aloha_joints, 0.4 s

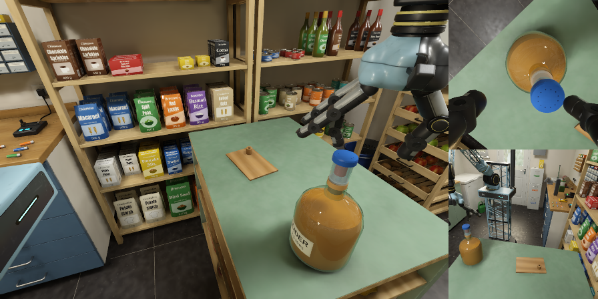R joints 19 41 42 87 -29 64 -111, 787 105 349, 0 1 -100, -76 65 1, 84, tips 0 -52 176, 30 122 160, 0 55 180, -30 124 157. Torso joints 599. Camera 450 -172 550, 17 84 -52, 98 -22 -3
[0.333, 0.709, 0.731, 1.515, -0.498, 1.109, -1.939, 0.55, 0.000, -0.052, 0.176, 0.030, 0.122, 0.160, 0.000, 0.055, 0.180, -0.030, 0.124, 0.157, 0.599]

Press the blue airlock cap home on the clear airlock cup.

[0.415, 0.563, 0.782, 1.658, -0.430, 1.099, -1.951, 0.59, 0.000, -0.057, 0.176, 0.030, 0.125, 0.156, 0.000, 0.056, 0.179, -0.030, 0.124, 0.157, 0.599]
